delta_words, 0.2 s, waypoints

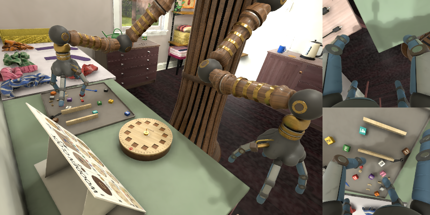R -423 496 840, 1 100 0, -99 1 -13, 76, tips 0 -54 179, 146 0 158, 0 42 179, -146 0 157. L 411 496 407, 0 100 0, -87 0 50, 195, tips 0 110 179, 110 0 179, 0 -110 179, -110 0 179. Base. Camera 603, 6 54 84, 99 -10 0

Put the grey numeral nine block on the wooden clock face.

R left 59 down 10 away 30 ccw 4 tipleft 1 close 14t500512500i500500500m500497500r500500500 L right 0 B500500500
